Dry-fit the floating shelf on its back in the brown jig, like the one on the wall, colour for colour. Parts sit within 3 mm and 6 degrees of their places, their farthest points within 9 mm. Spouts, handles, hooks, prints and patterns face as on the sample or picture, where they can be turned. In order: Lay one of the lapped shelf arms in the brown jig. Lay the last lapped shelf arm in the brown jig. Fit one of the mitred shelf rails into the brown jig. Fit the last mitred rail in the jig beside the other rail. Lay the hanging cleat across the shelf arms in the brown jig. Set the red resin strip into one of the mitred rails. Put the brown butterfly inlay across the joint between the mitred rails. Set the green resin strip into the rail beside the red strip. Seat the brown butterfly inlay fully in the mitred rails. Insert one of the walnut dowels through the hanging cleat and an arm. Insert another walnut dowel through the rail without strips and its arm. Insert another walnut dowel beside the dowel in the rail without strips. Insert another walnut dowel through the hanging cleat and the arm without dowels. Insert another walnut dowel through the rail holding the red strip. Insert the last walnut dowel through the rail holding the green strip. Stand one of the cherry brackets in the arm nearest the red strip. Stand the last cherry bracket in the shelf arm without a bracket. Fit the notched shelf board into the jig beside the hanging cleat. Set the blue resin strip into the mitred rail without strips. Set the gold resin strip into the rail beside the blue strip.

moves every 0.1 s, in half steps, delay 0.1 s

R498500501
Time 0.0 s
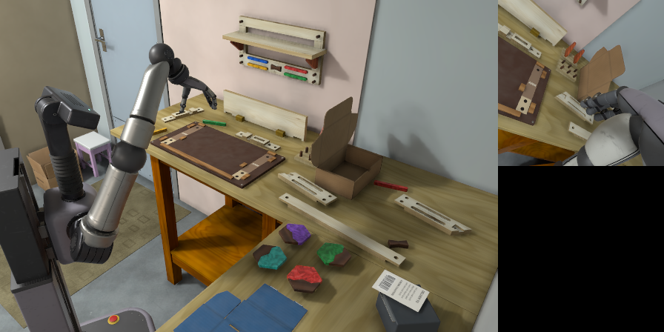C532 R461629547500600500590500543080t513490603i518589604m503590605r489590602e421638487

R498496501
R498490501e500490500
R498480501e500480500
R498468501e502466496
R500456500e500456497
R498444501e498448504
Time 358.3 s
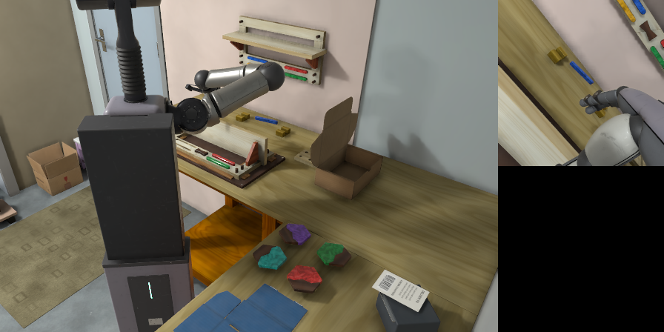C532 R473672630499600503561498579080t512490603i520589604m505590605r492534556e518610566

R527498503t500516501i500485501m500488500
R559498507t500513500i500488500m500488500
R590498512500502500500t500512500i500490500m500488500
R614500515t500507500i500490500m500488500
R629500516497504500500t500507500i500496500m500493500
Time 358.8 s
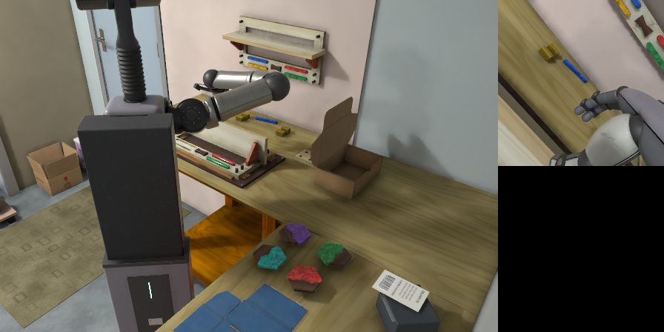C532 R485671632499600503561498579046t513511604i520569606m505571605r492534556e524621557

R638502518497504500500i500496500m500495500e525622435
R642502517t500505500m500498500r500500499e511600446
R641502515499504498500t500499500i500499500m500499500e504576453
R638500515499506498500t501507499i500496499m500496499e500556466
R617500513t500499500i500499500m500499500e499536478
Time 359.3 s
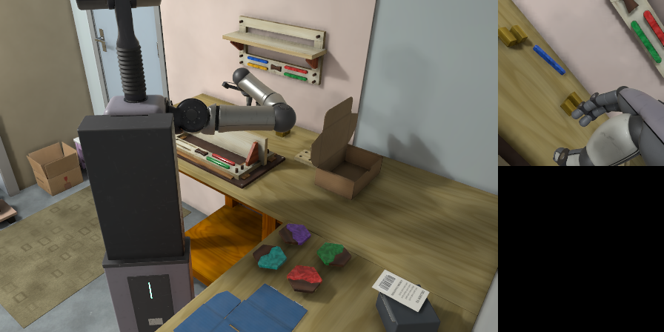C532 R510671635499600502563499578038t513514604i520565606m505566605r492534555e527638548

R590500510r500500501
R556500507500502497500
R530500504i500501500
R511498502
hold
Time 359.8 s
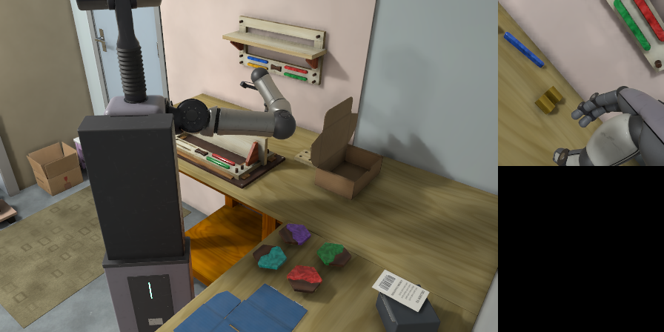C532 R525672636499600502565499576038t513514604i520565605m505565605r492534556e527643545

hold
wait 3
B504502507
B511508522
B520514539
B527519553
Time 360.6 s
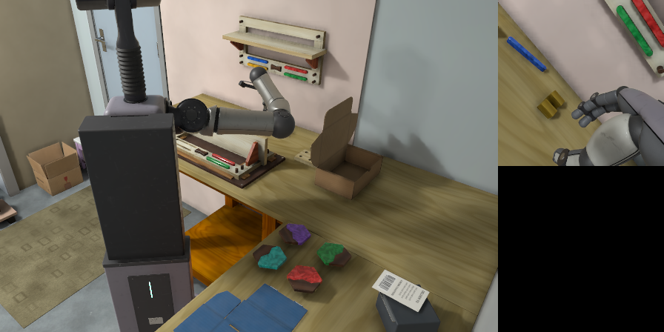C532 R521671640499600502563499578038t513514604i520565605m505565605r492534556e525643550

B531522560
B530522559
B525518550
B517512536
B508506517
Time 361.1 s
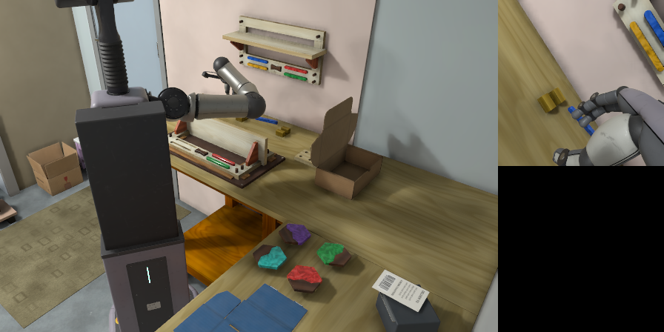C532 R479672673500600501545499589038t513514604i520565605m505565605r492534556e503642584

hold
hold
hold
hold
hold
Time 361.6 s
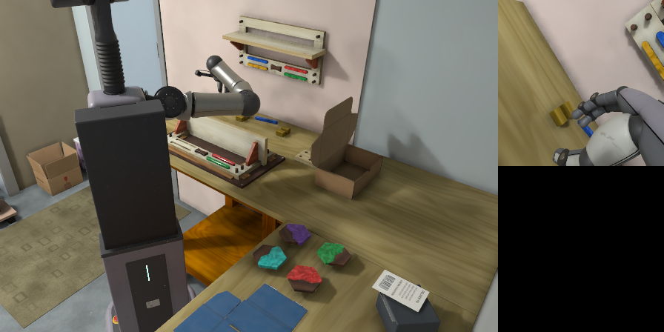C532 R475672676499600502543499590038t513514604i520565605m505565605r492534556e500643588

hold
hold
R516506506
R536516516
R570532529500502500500
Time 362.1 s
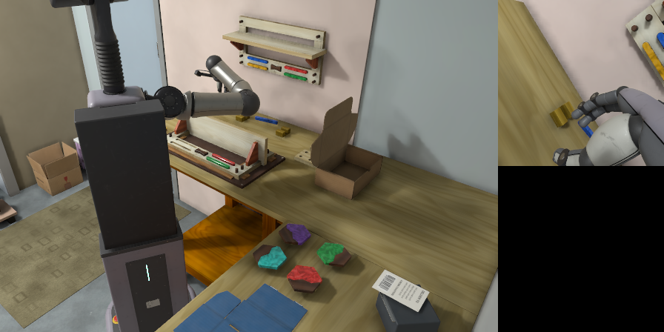C532 R475672677499600502543499590038t513514604i520565605m505565605r492534556e500643588

R598546541
R619556550499504498500
R630562555
R633564555499504498500
R634564554499504498500
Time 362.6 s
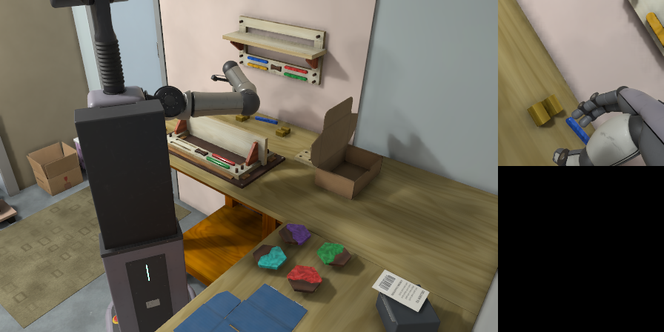C532 R493681684499600500544500590038t513514604i520565605m505565605r492534556e499641589

R629556551
R620550548500504497500
R596542542503504498500
R569538535505504497500
R539528524
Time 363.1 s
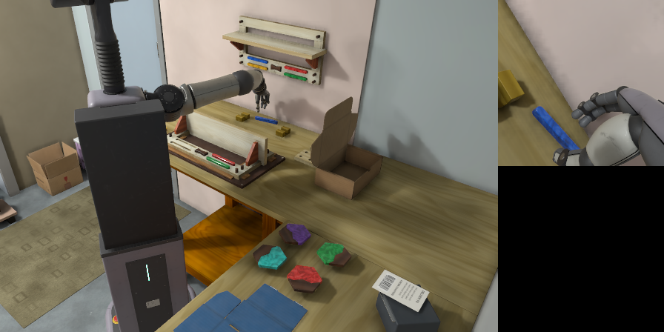C532 R519694694499600498546502589038t513514604i520565605m505565605r492534556e490628606

R518518512
hold
hold
hold
hold
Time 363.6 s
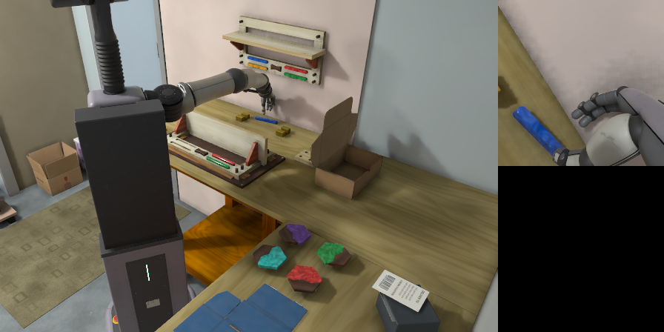C532 R523698697500600500546500589038t513514604i520565605m505565605r492534556e488630609

R498504497t500502500i500498500m500498500
R497512495t500505500i500495500m500495500
R497520495i500495500
R497526495t500505500i500495500m500495500
R498534497502502499500t500504500i500495500m500495500
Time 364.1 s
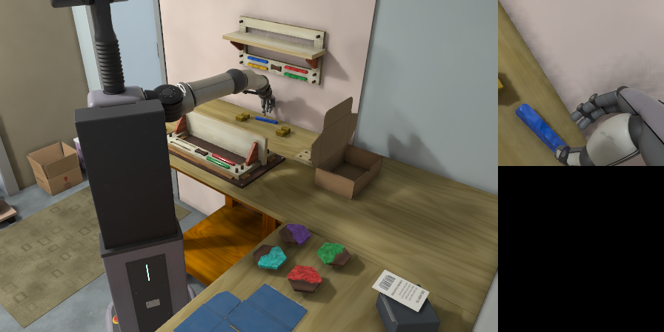C532 R523701697500600500546500589028t513519604i520560605m505560605r492534556e487631610

R498540497t500504500i500495500m500495500
R498538497t500504500i500494500m500495500
R498532497t500504500i500494500m500495500
Rt500504500i500494500m500495500
Rt500504500i500494500m500495500
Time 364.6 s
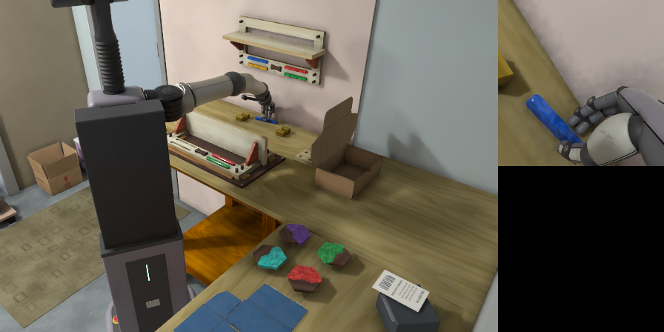C532 R523707696500600500547500588016t513524605i520552606m505553605r492534556e486633612

Rt500505500i500494500m500495500
Rt500505500i500494500m500495500
Rt499500500i500499500m500495500
Rt500505498i499496498m500498498r500500499
Rt501511496i498494497m500497497r500500498
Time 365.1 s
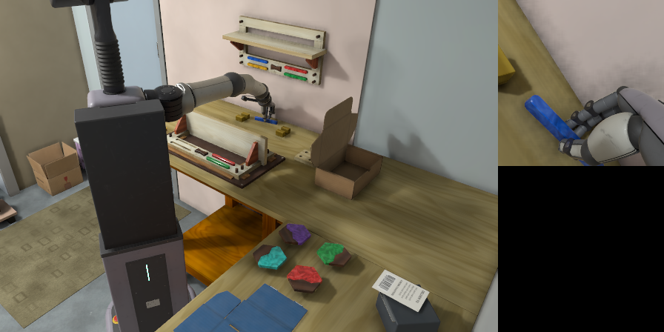C532 R523708696500600501547499588010t513525605i520547606m505548606r492534556e485634612

Rt502517494i498492497m500495497r500500497
R496498498
Rm500494497r500500498
Rt502514496r500500498
R499494498r500500498
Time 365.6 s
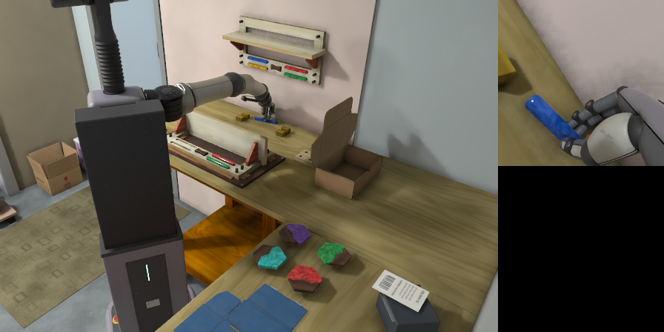C532 R523708696500600500547500588008t513527604i520547606m506548605r492534553e485634612

R499476498
R495454496r500500498
R473434492e529458465
R449424487502500499500e544462444
R417418483503500498500r500501498e554484425
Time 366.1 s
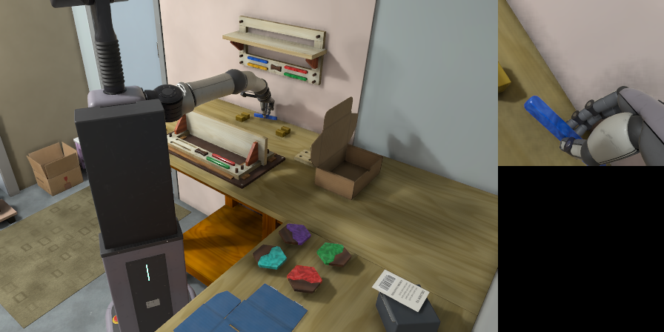C532 R521701696500600500547500588008t513527604i520547606m506548605r492534550e487631610

R390414480508500497500
R368408481511500495500
R356402480513500494500
R350400479513500494500r500501499
R349402477513500494500
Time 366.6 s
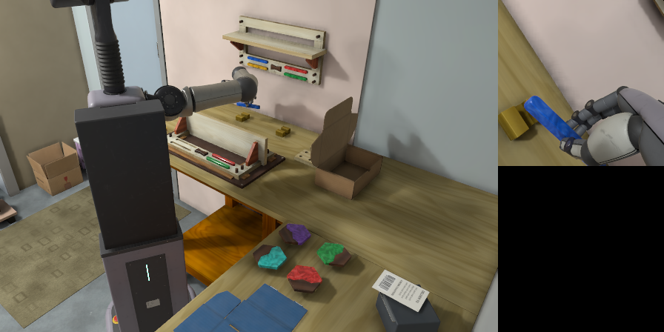C532 R496683692502600505547494588008t513527604i520547606m506548605r492535548e498634595

R352406475511500495500
R355412475509500496500
R373422477508498497500
R396440481506498498500
R429458487
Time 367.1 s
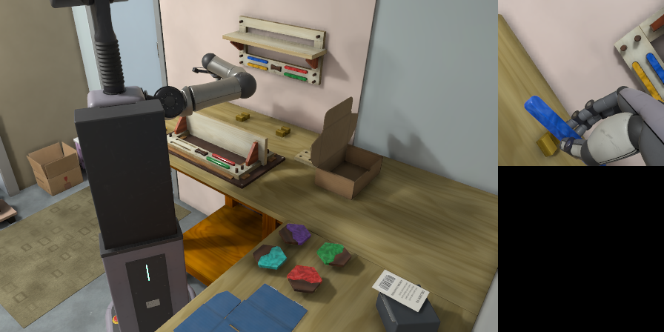C532 R469667688506599512547487587008t513527604i520547606m506548605r492536547e496627597

R460476492502500499500
hold
hold
hold
hold
B496501497
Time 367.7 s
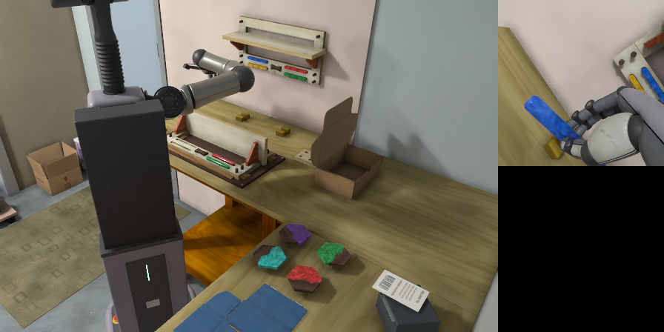C532 R464664687506599513547486587008t513527604i520547606m506548605r492536547e495624599

B486506488
B472512476
B460517465
B451520458
B446523454
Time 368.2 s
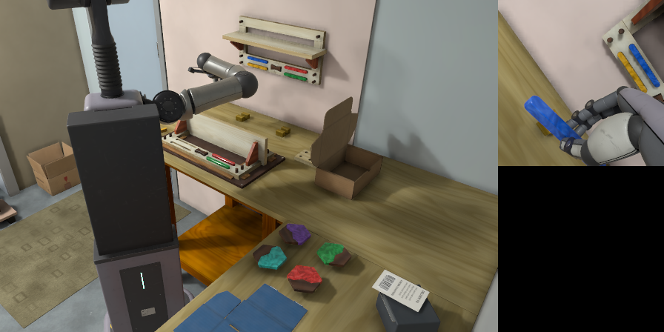C532 R473664672507599512552486584008t513527604i520547606m506548605r492536547e498625581

B446524453
B450522456
B457518462
B467514471
R500504507500500500500t503515495 B480508482
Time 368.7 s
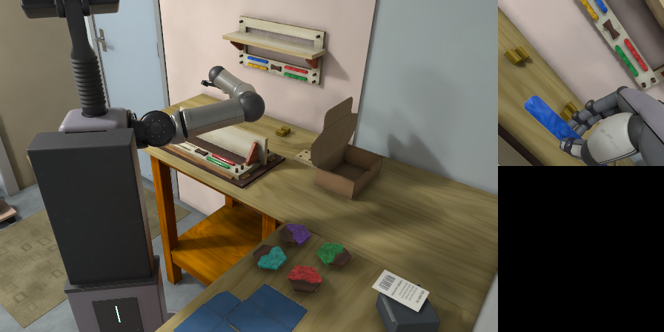C532 R493663624509599511566485574008t513527604i520547606m506548605r492536547e502624529

R499504508
hold
hold
hold
hold
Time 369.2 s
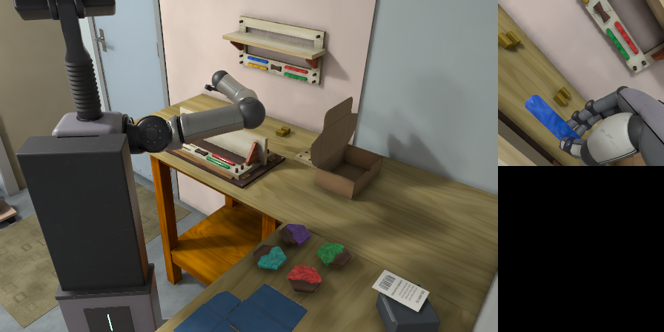C532 R496665621509599511568486572008t513527604i520547606m506548605r492536547e502624526

hold
hold
hold
R478504503502500499500
R455508505
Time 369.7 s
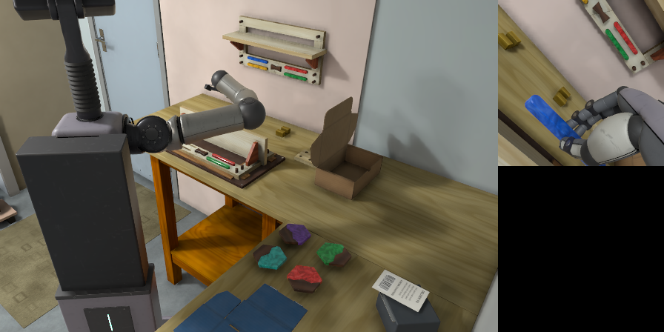C532 R495664620509599511568486572008t513527604i520547606m506548605r492536547e502624526

R415514509505500497500
R384522513505500494500
R362532517507498493500
R351544518508498494500
R350560516508498494500e422454607
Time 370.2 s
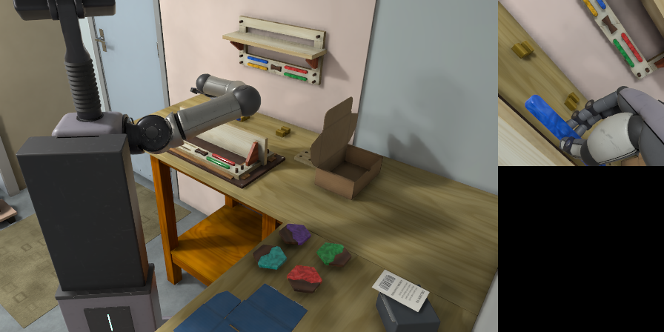C532 R480667622512598514567481572008t513527604i520547606m506548605r492536547e497615535

R354572515507500495500e411474612
R360584514507500495500
R366592512508498497500
R377594509508498497500
R391590506508498497500
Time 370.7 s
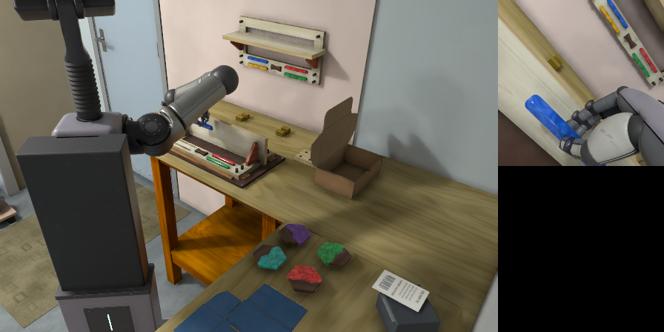C532 R452682626516597519566475571008t513527604i520547606m506548605r492536547e480609557

R417578505
R445564502503500498500
R468542500
hold
hold
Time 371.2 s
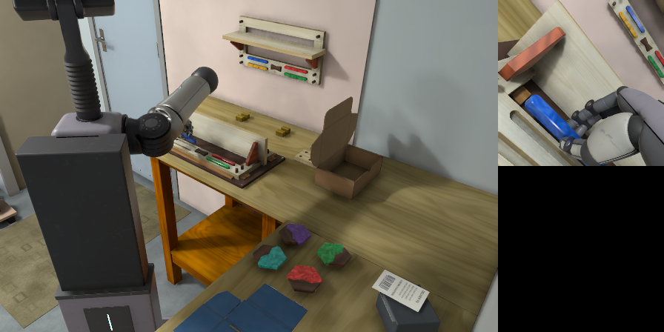C532 R436697628518596522565471570008t513527604i520547606m506548605r492536547e464616570

hold
hold
R500504497500498503500
R499510496
R501514494500496503500
R500514493500496503500e509510499
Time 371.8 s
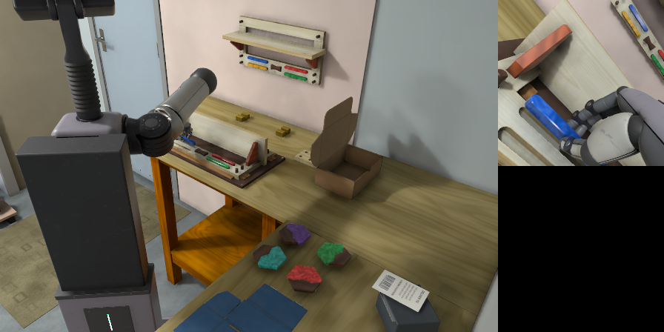C532 R436699627517596522565472571008t513527604i520547606m506548605r492536547e464617570

R498510494500498503500e509510499
R495506493
R494502492
R494498492498500501500
R498500497488500511500
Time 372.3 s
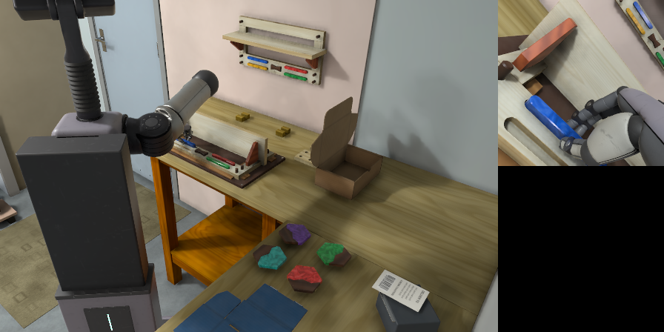C532 R436701626515596522565474572008t513528604i520548606m506548605r492536547e465618570

R501500502477500519500
R503502505467500526500t501513496m499493498
R505502507465500530500
R503504505473500524500
R501504502
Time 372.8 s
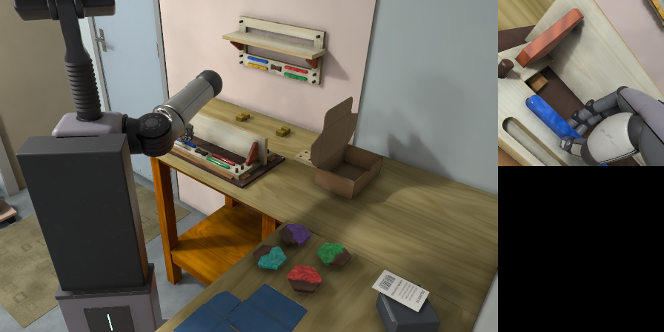C532 R436701627504600508567492574008t513528604i520548606m506549606r492536547e469617568

hold
hold
hold
hold
R498504497t501507498i499496499m500497499
Rt500501500i500501500m500500501
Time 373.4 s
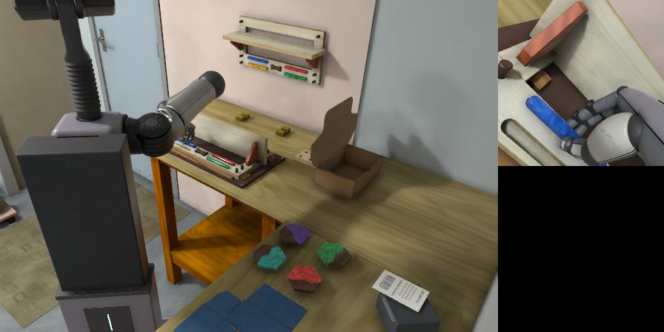C532 R437702627497600501567501574008t513528604i520548606m505548606r492536547e471618567

Rt500499500i500502500m500502500
R499500498t500497500i500503500m500503500
R499484498t500496500i500504500m500504500
R499464498t500492500i500511500m500509500r500499502
R497434500t500488500i500517499m500515500r500499504
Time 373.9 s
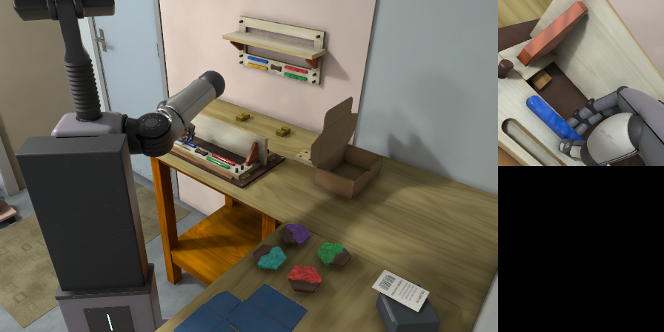C532 R437701627497600501567501574015t513524605i520552606m506552606r492536547e471617566

R494414502500496500500t500491500i500512499m500512500r500499504e515468480
R477404516500480497500m500507500r500499505e511464480
R459404532500460497500i500501500r500499504e501468487
R439412548500440497500r500500503e489474498
R426426558499428498500r500500502
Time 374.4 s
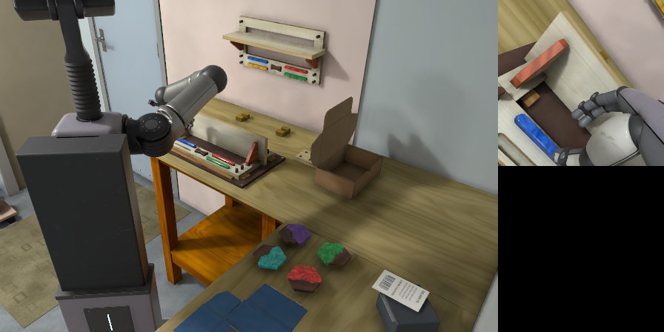C532 R433685630498600500557501582039t513514605i520565605m506565606r492534554e472610563

R419442565500422500500
R418460568502420499500
R417488569502418499500
R417514569503418498500
R415548567502418499500e448564544
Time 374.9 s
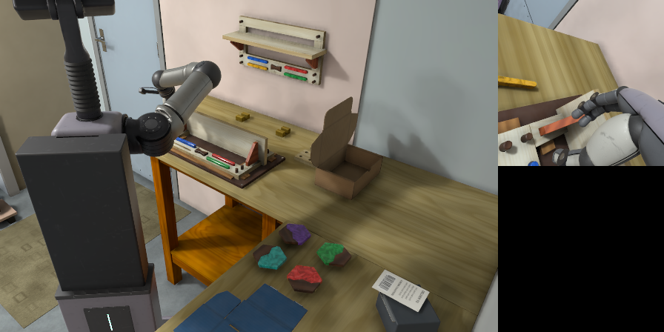C532 R419676642499600499513501599039t513513605i520565605m506565606r492534555e467610566

R415574567503418500500e440588547
R420590567503420500500e427610549
R423594564504424499500e414622541
R437582552504438499500
R452566536503452500500
